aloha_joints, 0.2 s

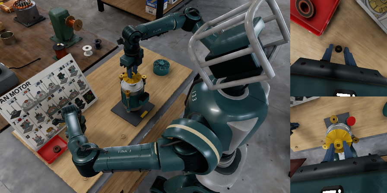R joints 107 18 -94 89 -74 91 -109, 458 -28 285, 1 0 -100, -1 -100 0, 27. L joints 76 38 -95 67 -95 72 -129, 557 282 26, 1 0 -100, 36 -93 0, 35. Torso joints 416. Base. Camera -4 547 979, 36 -54 -76, -81 -58 3
[1.318, 0.669, -1.660, 1.164, -1.665, 1.262, -2.252, 0.32, 1.869, 0.312, -1.640, 1.547, -1.294, 1.594, -1.899, 0.24, 0.416, 0.000, 0.000, 0.000]

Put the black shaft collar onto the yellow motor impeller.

[1.317, 0.668, -1.661, 1.163, -1.666, 1.259, -2.253, 0.32, 1.863, 0.313, -1.644, 1.554, -1.300, 1.587, -1.894, 0.00, 0.416, 0.000, 0.000, 0.000]
